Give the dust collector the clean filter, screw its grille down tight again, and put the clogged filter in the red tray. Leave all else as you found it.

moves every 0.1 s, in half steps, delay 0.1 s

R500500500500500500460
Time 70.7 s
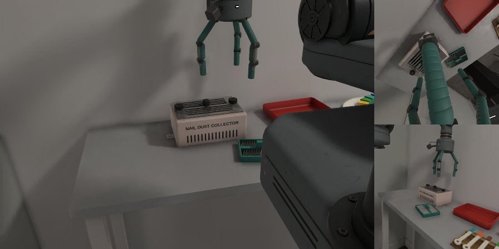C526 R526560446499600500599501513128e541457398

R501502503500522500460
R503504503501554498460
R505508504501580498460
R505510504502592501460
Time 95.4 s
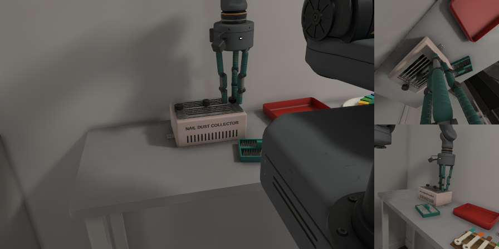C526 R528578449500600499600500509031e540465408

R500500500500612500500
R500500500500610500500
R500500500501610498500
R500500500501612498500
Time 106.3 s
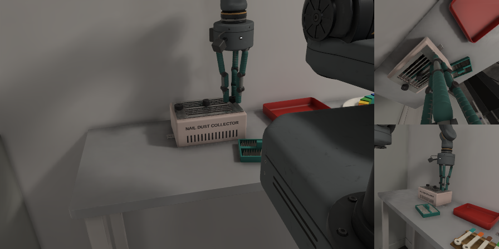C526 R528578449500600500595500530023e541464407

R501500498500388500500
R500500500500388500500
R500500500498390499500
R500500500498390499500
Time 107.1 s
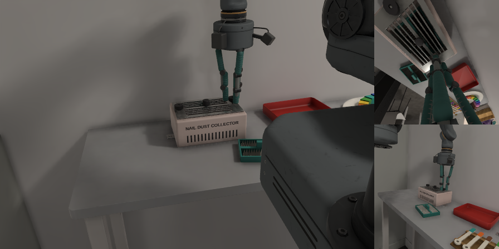C526 R528578449500600500461500592023e545464409

R500500500500394500500
R500500500500430500500
R500498500500474500500
hold
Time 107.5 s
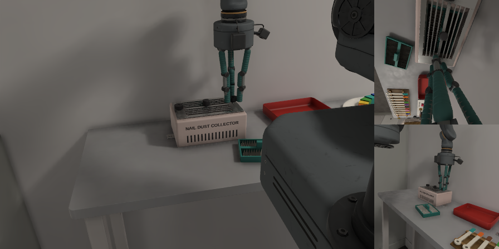C526 R528578449500600500410500544023e546465408

R499500502
hold
R500490500
R499478497500502500500
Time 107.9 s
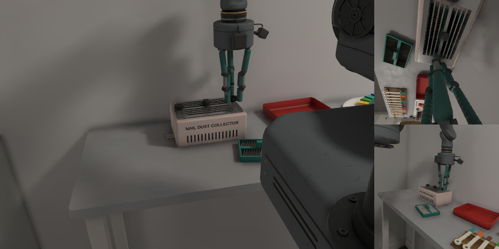C526 R528577449500600500410500543023e546465409

R490464483500512500500
R479456466500526500500
R468458446500552500500
R458464432500578500500e470462445
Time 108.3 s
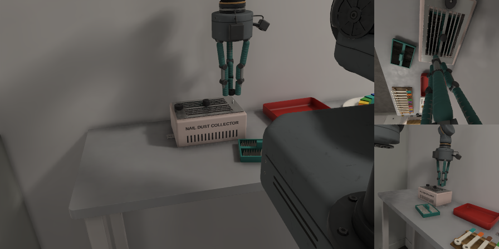C526 R526570445500600501414500551023e546460403

R454478426498592499500e464468445
R452490425498594499500e464476451
R455506428498592499500e462484459
R460520432499590502500
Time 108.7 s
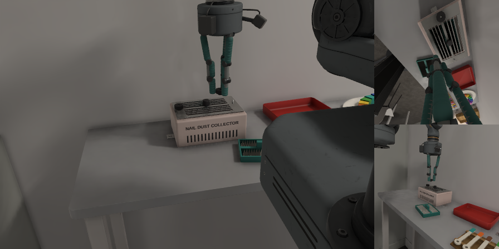C526 R517565430500600501462500592023e539453391

R463536440499586502500
R467546448500582500500
R472560457500584500500
R479570466499586502500
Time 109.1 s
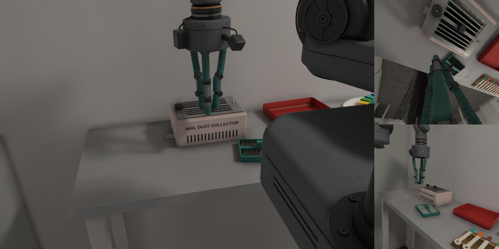C526 R509572416500600500525500597023e530452387

R484578474499588502500
R490582481499586502500
R494576489502562501500
R498564495502536501500
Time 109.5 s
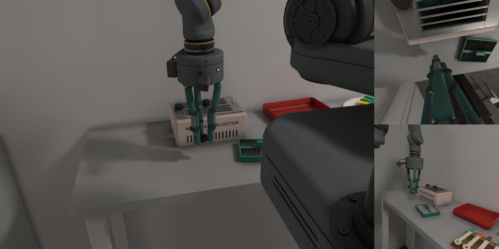C526 R505589410500600499579500562023e519461393

R499544497
R500526500500504500500
R500512500
hold
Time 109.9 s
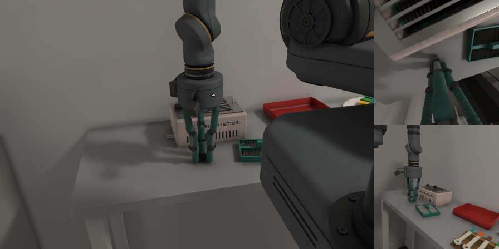C526 R505599410500600500588500548023e514469398

hold
R499500502
hold
R500500500
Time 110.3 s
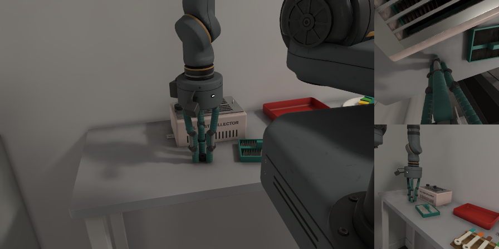C526 R505599410500600500588500548023e514469398

hold
R500500500500500500512
R500500500
hold
hold
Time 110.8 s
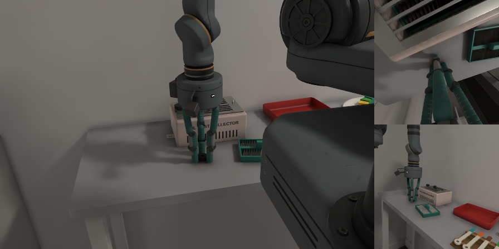C526 R505599410500600500588500548028e514469398

R500494500500502500509
R500470500500504500500
R500448500500518500500
R501434498500550500500
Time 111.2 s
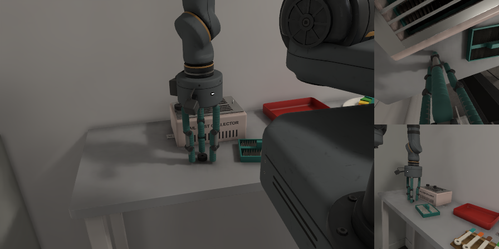C526 R505597410500600500588500547044e515466397

R500430500500580500500
R499434504500594500500
R497440512500598500500
R491448522500598500500
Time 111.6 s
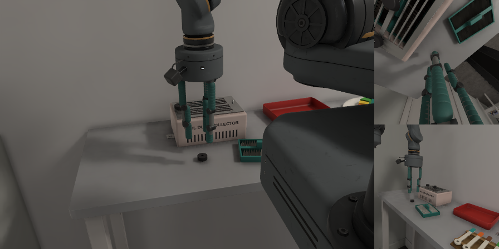C526 R505582410500600500600500497044e520456387

R485456537500598500500
R481466548500600500500
R479476554500598500500
R478484556500598500500
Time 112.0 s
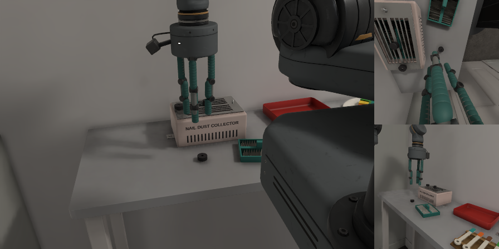C526 R502572417499600500572500430044e522454384

R475490557501600498500
R474494559501598498500
R474500559502598501500
R476506561504596501500
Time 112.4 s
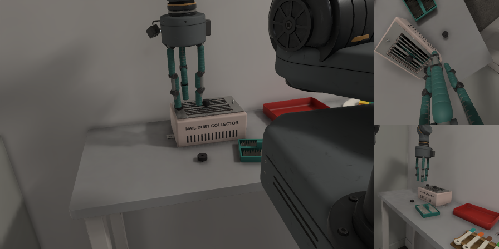C526 R496569429500600499506499400044e518460389

R477510558502586501500
R482518545502556501500
R487520532502528501500
R493512517502510501500
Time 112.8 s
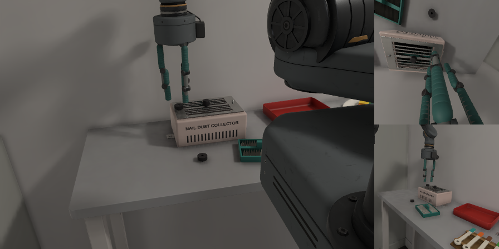C526 R491572441500600499448499415044e515468397

R498504506
hold
hold
hold
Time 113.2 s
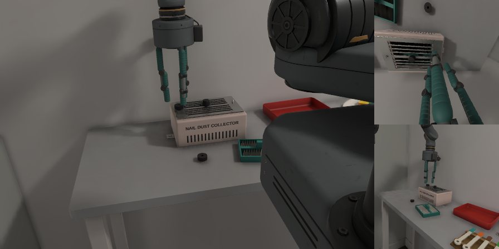C526 R491574443500600500444500417044e514471398

R501514498500504500492
R500526496500510500500
R499528497
R500520500
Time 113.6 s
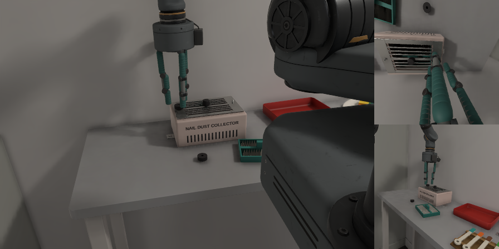C526 R491576443500600500441500419036e514472399

R502510501
hold
R500500500
R500500500500500500479
hold
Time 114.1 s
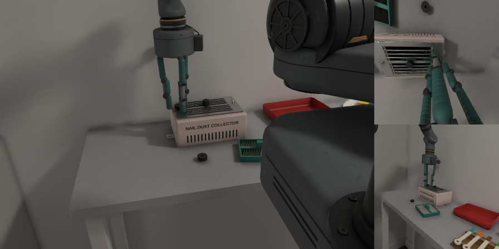C526 R491579443500600500441500420036e513473400

hold
hold
hold
hold
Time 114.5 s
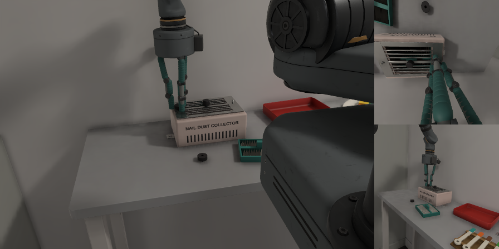C526 R491579443500600500441500420023e513473400

hold
hold
R500500500500474500500
R498500499500430500500
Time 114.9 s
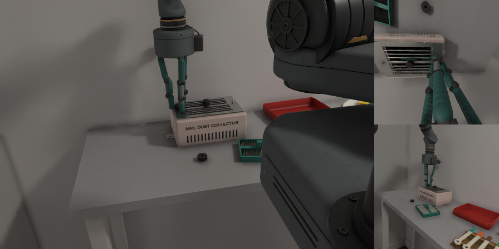C526 R491579443500600500441500420022e513473400

R498500499500400500500
R498500499500390500500
R500500500500390500500
R500500500500390500500
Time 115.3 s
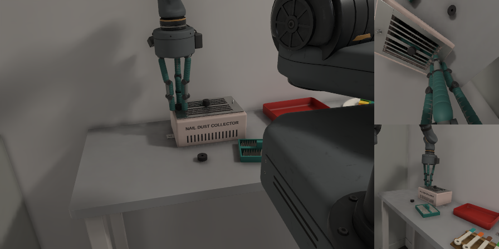C526 R491579443500600500501500400022e514472401

R500500500500388500500
R500500500500388500500
R500500500500388500500
R500500500501390498500
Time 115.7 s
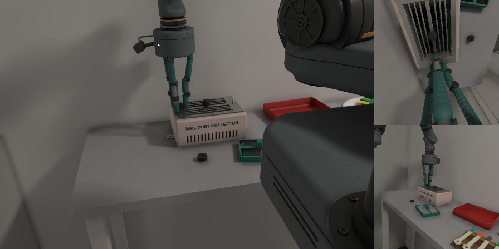C526 R491579443500600500575500434022e516471402

R500500500501390498500
R500500500499388497500
R499500502499388497500
R499500502498388499500
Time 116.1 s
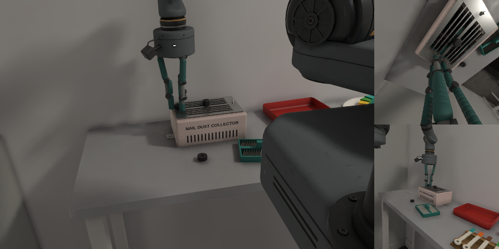C526 R491579443500600500599500511022e517471403

R499500502500388500500
R499500502500390500500
R499500502499390497500
R499500502501388498500
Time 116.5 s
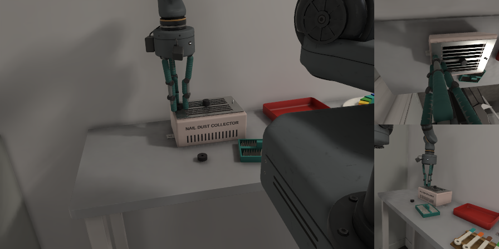C526 R491579443500600500558500581022e519471404

R499500502501388498500
R499500502501390498500
R499500502501390498500
R499500504501388498500
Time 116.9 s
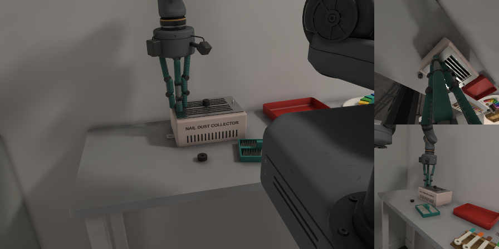C526 R491579443500600500479500598022e521472405

R499500504501388498500
R499500504501388498500
R497500503501388498500
R497500503501388498500
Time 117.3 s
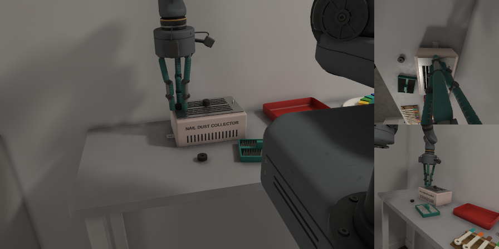C526 R491579443500600500413500550022e522472405

R497500503501414498500
R497500501501458498500
hold
hold
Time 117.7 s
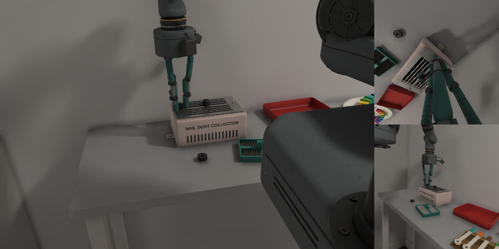C526 R491579443500600500400500492022e523473405

R500500500500500500500
hold
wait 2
R500500500500500500510
R500500500500500500508
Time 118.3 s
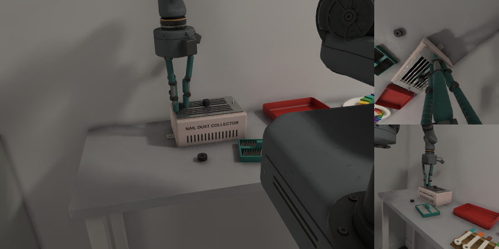C526 R491579443500600500400500491022e523473405

hold
hold
R500500500500504500500
R499500502500540500500
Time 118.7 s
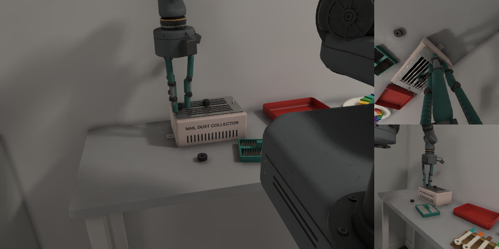C526 R491579443500600500400500491030e523473405

R497500501500582500500
R497500501500604500500
R498500499500610500500
R500500500500612500500
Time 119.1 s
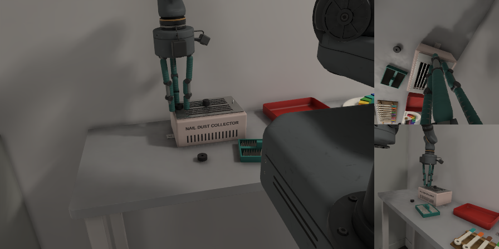C526 R491579443500600500409500540030e522473405

R500500500502612501500
R502500501500612500500
R501500498500612500500
R500500500500612500500
